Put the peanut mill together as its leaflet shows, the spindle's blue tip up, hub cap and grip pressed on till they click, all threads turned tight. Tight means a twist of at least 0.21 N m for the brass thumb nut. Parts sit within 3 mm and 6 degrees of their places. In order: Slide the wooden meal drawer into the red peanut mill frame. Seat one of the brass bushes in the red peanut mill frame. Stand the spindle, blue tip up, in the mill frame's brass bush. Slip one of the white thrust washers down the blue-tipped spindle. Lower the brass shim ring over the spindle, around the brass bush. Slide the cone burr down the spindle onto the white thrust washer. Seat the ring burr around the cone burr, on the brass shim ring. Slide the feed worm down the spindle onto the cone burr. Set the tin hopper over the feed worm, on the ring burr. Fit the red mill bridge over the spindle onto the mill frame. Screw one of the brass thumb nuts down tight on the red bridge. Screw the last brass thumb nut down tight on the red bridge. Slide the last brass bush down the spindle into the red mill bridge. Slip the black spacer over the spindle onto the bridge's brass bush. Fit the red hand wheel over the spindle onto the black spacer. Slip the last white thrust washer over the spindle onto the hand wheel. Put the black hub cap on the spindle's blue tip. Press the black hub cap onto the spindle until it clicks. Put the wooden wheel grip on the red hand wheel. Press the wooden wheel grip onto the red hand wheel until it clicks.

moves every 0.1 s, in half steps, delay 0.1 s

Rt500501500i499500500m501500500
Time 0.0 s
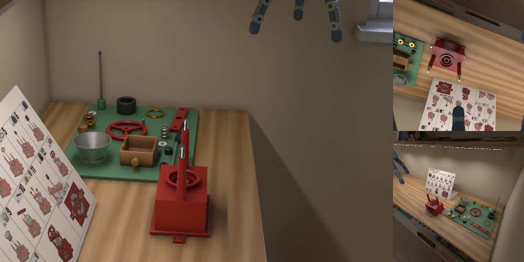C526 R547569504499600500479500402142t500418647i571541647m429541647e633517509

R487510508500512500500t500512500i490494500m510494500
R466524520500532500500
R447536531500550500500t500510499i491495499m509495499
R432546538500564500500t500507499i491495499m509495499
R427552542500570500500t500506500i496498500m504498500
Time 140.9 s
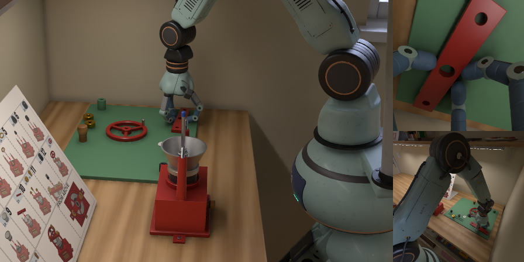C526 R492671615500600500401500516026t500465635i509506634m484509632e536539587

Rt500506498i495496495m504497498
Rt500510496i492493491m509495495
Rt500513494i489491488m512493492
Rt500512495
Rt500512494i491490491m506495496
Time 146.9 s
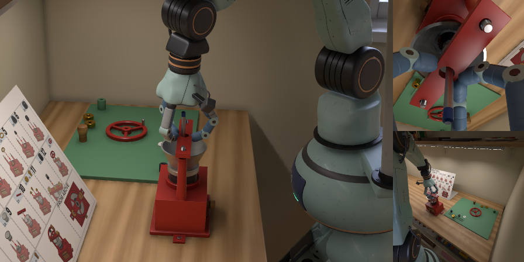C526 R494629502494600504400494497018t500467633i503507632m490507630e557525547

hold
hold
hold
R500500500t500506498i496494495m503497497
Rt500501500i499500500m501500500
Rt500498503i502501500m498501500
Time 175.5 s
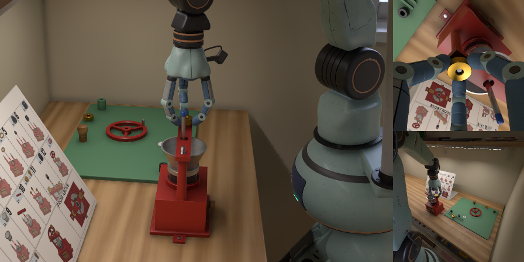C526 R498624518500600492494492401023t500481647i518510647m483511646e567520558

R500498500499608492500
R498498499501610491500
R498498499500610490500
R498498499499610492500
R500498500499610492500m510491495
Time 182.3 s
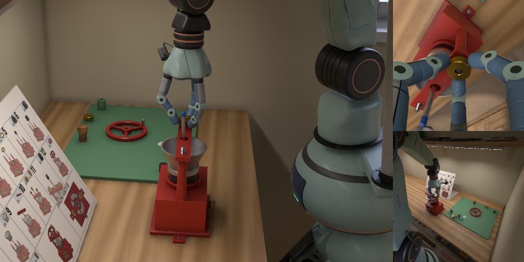C526 R498624517500600491600500500025t500480647i519510647m483511647e566520558

R502500501500606490500t500508496i487494494m509493495
R500498500500608490500t500509496i486494494m511492494
R500498500501608491500t500510496i485493493m512492494
R500498500501610491500
R500498500499610492500
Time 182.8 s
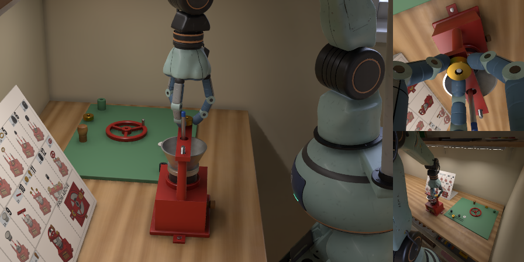C526 R498624518500600492553493416023t500481646i518510647m483510646e566520558

R500498500499610492500
R500498500500608490500
R500498500500610490500
R500498500500608490500
R500498500500610490500
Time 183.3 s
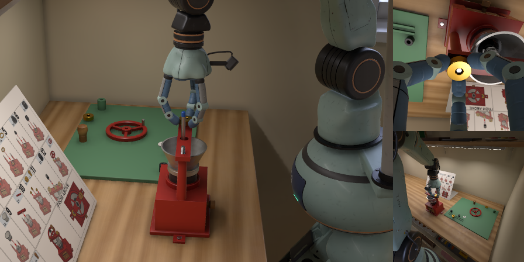C526 R498624518500600491455492411023t500481646i518510647m483510646e567520558

R500498500500610490500
R500498500500610490500
R500498500500610490500
R500498500500608493500
R500498500500610493500
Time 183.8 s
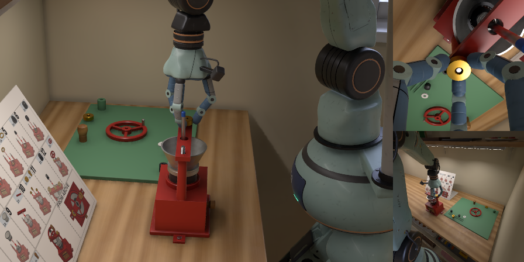C526 R498624518500600491400499493023t500480646i518509647m484510646e566520558

R500498500500608490500
R498498499500608490500
R498498499499610492500t500511495m510492494
R500498500499608492500
R500498500500610490500
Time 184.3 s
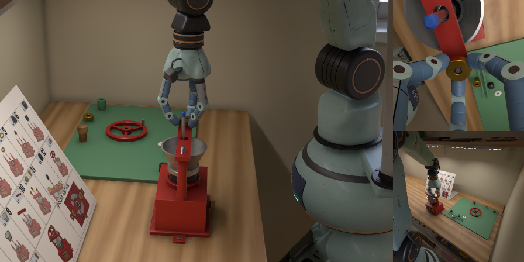C526 R498624518500600491452507588023t500480646i517509647m483509646e566520558

R500498500501610491500
R500498500500610493500
R500498500500608493500
R500498500500610490500
R500498500500604490500
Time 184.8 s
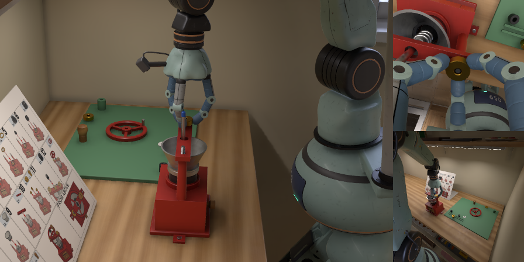C526 R498624518500600492551507586023t500480646i517509646m482509646e566520558

R500498500499564494500
R500498500500522500500
Rt500508497i491495496m508495497
R500498500500500500500
R500496500498500499500t500506498i493496497m506497498
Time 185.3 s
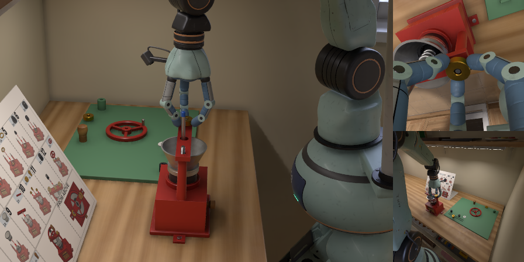C526 R498624518499600492580506560024t500480646i517510646m482509646e566520558

R500496500493498500500t500502499i498499499m502499499
R502496501489488502500t500499500i501500500m499500500
R502496501491452506500t500497500i502501500m498501500
R500496500496412512500t500495499i504502499m496502499
R500498500500396514500t500494499i506503499m495504499
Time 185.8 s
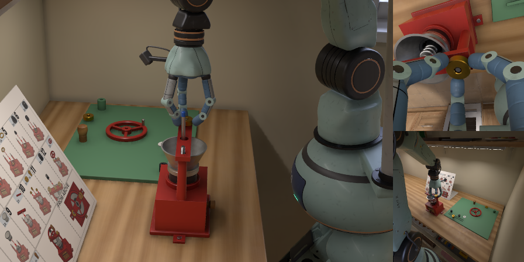C526 R498623518500599486563511577029t500477647i519511647m480510647e568520559

R500500500499390516500t500496500m497503500
R500502500499390516500i503502501
R500500500501390516500
R500500500501390516500
R500500500500392514500
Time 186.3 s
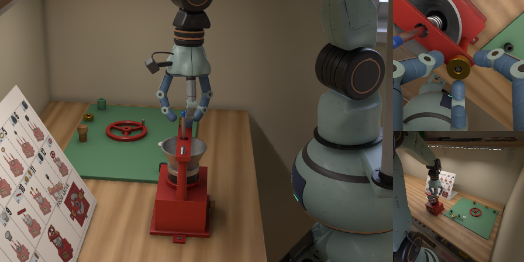C526 R498623518499599486474514595039t500472647i524514647m476513646e568520559

R500500500500390514500
R500500500499390516500
R500500500499390516500
R500500500501392516500
R500500500501392516500
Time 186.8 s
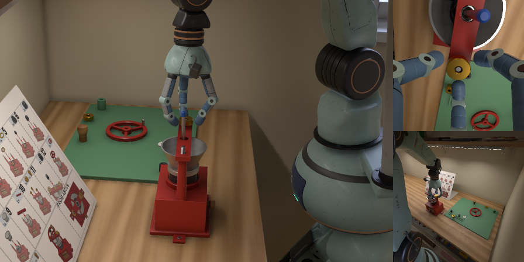C526 R498623518499599485401502516039t500472647i524514647m476513646e568520559

R500500500500392514500
R500500500499390516500
R500500500499390516500
R500500500501390516500
R500500500501392516500
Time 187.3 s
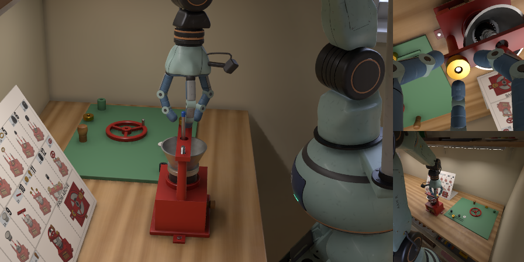C526 R498623518499599485436488424039t500472647i524514647m476513646e568520559

R500500500500390514500
R500500500499390516500
R500500500500392517500
R500500500500390517500
R500500500501390516500
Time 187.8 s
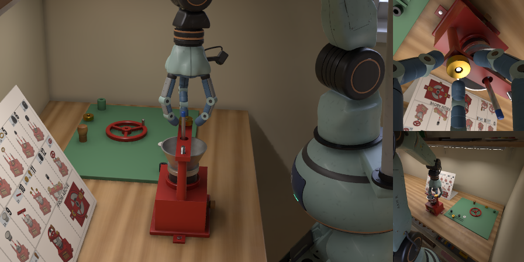C526 R498623518499599485524486404039t500472647i524514647m476513646e568520559

R500500500501390516500
R500500500500390514500
R500500500500394514500
R500500500499392516500
R500500500499398516500
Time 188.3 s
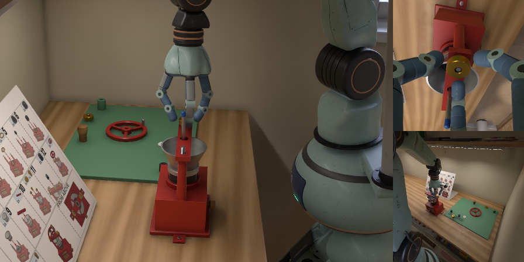C526 R498623518500599486598498482039t500472647i524514647m476513646e568520559

R500500500500438510500
R500500500500476503500
hold
hold
R500502500507504500500t500505500i495497500m504498500
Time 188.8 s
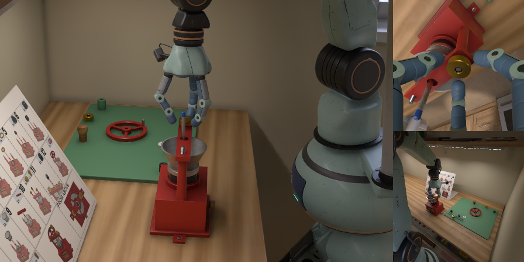C526 R498623518500599485598503521039t500472647i524514647m476513646e568520559

R501502498513504499500
R500502497510504500500t500505500i495497499m504498500
R498502499503506500500t500505500i495497499m504498500
R500500500500506500500t500505500i495497500m504498500
R502500501500512500500t500505500i500499500m504498500
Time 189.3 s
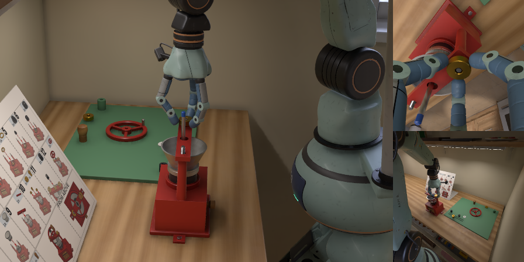C526 R498624517500600491598502517028t500479647i519511647m481511646e566520558

R500500500501546496500t500503499i497498499m503498499
R500500500500584493500t500507497i491496496m508495496
R500500500500602493500t500510495i486494493m511493494
R502500501500606490500t500510495i486493493m512492494
R502500501500606490500t500510495i486493493m512492493
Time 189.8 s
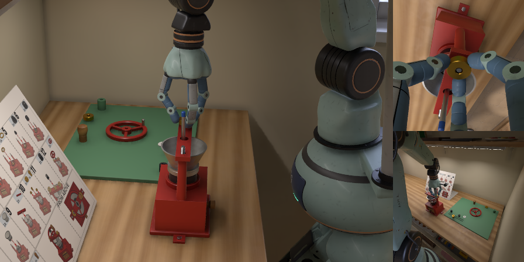C526 R498624518499600492589497455024t500481647i518510647m483511646e567520558

R500500500501608491500
R500498500501606491500
R500498500500606490500
R500500500499606492500
R500498500499606492500
